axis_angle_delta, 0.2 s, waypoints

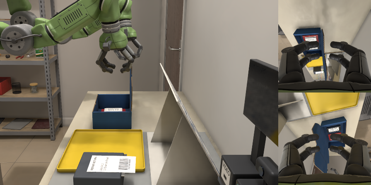R 543 -156 243, 13 23 -97, -97 21 -8, 26, tips 19 -21 131, 18 21 130, -18 21 131, -18 -21 131. L 585 152 228, 13 -26 -96, 99 0 14, 26, tips 19 21 130, 18 -21 131, -18 -21 130, -18 21 131. Base. Camera 582 -1134 456, 4 96 -29, 100 -3 1

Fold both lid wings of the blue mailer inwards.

right position: 3.0 -0.2 -0.7; rotation: 0.02 -0.22 0.97 9.7; gripper: 2.5; thumb: 0.0 0.0 0.0; index: 0.0 0.0 0.0; middle: 0.0 0.0 0.0; ring: 0.0 0.0 0.0
left position: 0.0 0.1 -0.1; rotation: -0.07 0.20 0.98 0.6; gripper: 2.5; index: 0.0 0.0 0.0; middle: 0.0 0.0 0.0; ring: 0.0 -0.1 0.0
base: 0.0 0.0 0.0
